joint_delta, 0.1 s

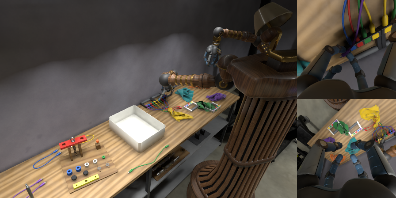R joints 22 105 -76 108 108 -98 54, 546 47 486, 0 0 -100, 81 58 0, 44, tips 0 -32 178, 31 0 179, 0 31 178, -32 0 179. L joints 47 75 -104 82 64 -73 -6, 784 349 50, 15 14 -98, -66 75 0, 163, tips 0 148 155, 16 -1 179, 0 -34 132, -13 0 177. Torso joints 399. Base. Camera -899 1093 1170, 80 -26 -54, -28 -96 5

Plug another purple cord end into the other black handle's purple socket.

R500500500500500500500501t500500500i500500500m500500500r500500500 L500500500500500500500501t500500500i483501490m500500500r515500490 B500500500
